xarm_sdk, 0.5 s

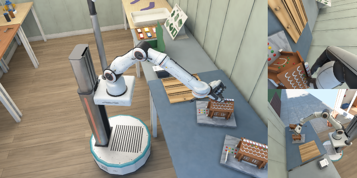R 828 -118 173, 73 -4 -68, 6 100 0, 1, tips 21 50 176, 23 81 179, 9 63 89, -14 60 80, -31 59 73. Base. Camera 441 -1157 1218, -15 72 -68, 99 13 -8
arm.set_servo_cartesian([827.8, -117.8, 173.1, 179.7, 46.9, 176.1])
arm.set_gripper_position(7)
arm.move_thumb(21.2, 50.0, 176.3)
arm.move_index(22.7, 81.5, 178.5)
arm.move_middle(9.4, 63.5, 88.7)
arm.move_ring(-14.1, 60.3, 79.8)
arm.move_little(-30.9, 59.2, 72.6)
base.move(0.0, 0.0, 0.0)

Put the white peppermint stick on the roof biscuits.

arm.set_servo_cartesian([795.6, -115.4, 238.0, 179.7, 46.9, 176.1])
arm.set_gripper_position(167)
arm.move_thumb(21.1, 30.0, 176.2)
arm.move_index(21.1, 101.6, 177.7)
arm.move_middle(8.9, 60.8, 99.0)
arm.move_ring(-14.0, 57.6, 88.6)
arm.move_little(-30.5, 56.4, 80.4)
base.move(0.1, 0.0, 0.0)
